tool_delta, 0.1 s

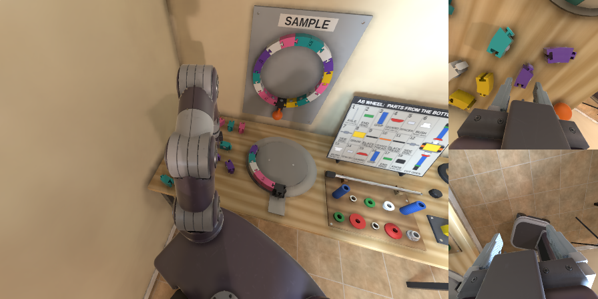R 458 660 -123, 0 100 0, -25 0 -97, 94. L -52 696 501, 1 100 0, 16 0 -99, 47. Base. Head 40 54. Camera 1496, 0 81 59, 100 0 0

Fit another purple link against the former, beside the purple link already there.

R500500500 L476497508500499513500 B500500500 E499500
